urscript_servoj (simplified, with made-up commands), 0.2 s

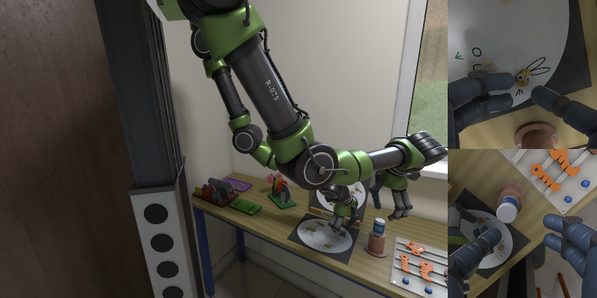R joints -10 21 71 -140 87 -83, 583 -59 962, 0 0 -100, 5 -100 0, 43, tips 0 -31 146, 12 30 147, -12 30 147. L joints -27 12 55 -42 -44 -109, 525 51 802, 2 0 -100, 95 30 2, 15, tips 0 17 129, 12 -16 131, -12 -16 131. Torso joints 809. Base. Camera 61 -604 1381, 3 96 -27, 99 -6 -9
right: servoj([-0.1799, 0.3633, 1.2382, -2.4490, 1.5119, -1.4546])
right: rq_move(167)
right: set_thumb([0.000, -0.031, 0.146])
right: set_index([0.012, 0.030, 0.147])
right: set_middle([-0.012, 0.030, 0.147])
left: servoj([-0.4779, 0.2106, 0.9620, -0.7410, -0.7601, -1.9076])
left: rq_move(224)
left: set_thumb([0.000, 0.017, 0.129])
left: set_index([0.012, -0.016, 0.131])
left: set_middle([-0.012, -0.016, 0.131])
set_torso([0.809])
set_base([0.000, 0.000, 0.0000])

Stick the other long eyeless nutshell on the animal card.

right: servoj([-0.1803, 0.3625, 1.2400, -2.4493, 1.5120, -1.4540])
right: set_middle([-0.012, 0.030, 0.146])
left: servoj([-0.4617, 0.0614, 1.3468, -0.6638, -1.0119, -1.9798])
left: rq_move(223)
left: set_thumb([0.000, 0.017, 0.130])
left: set_index([0.012, -0.016, 0.130])
left: set_middle([-0.012, -0.015, 0.131])
set_base([0.000, 0.000, -0.0002])
